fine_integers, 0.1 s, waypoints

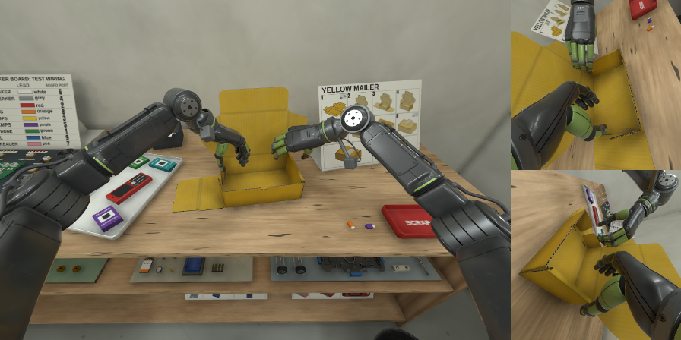R 630 -108 108, 51 17 -84, -11 98 14, 78, tips 15 -4 124, 21 89 126, 4 89 126, -12 88 122, -27 89 109. L 579 67 112, 1 3 -100, -49 87 2, 46, tips 15 -17 125, 21 -78 125, 4 -78 125, -12 -78 122, -28 -81 109. Base. Head 0 39. Camera 110 -1 474, 78 0 -63, 0 -100 0
62997,-10766,10826,-917,25815,2186,7767,1480,-388,12447,2083,8895,12592,400,8864,12563,-1198,8836,12168,-2667,8855,10932,57890,6666,11241,-7893,30212,424,4557,1480,-1712,12463,2080,-7753,12512,401,-7783,12524,-1213,-7804,12190,-2790,-8054,10916,0,0,0,15,6792

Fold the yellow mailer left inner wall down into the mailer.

62413,-9966,11891,-522,27270,1490,7230,1448,289,12493,2097,9035,12579,384,8974,12567,-1264,9130,12195,-2729,9192,10777,56939,9860,10828,-10155,29231,180,4690,1487,-1606,12469,2076,-7792,12514,404,-7812,12529,-1216,-7783,12187,-2783,-8079,10912,-1,-13,-2,149,6893
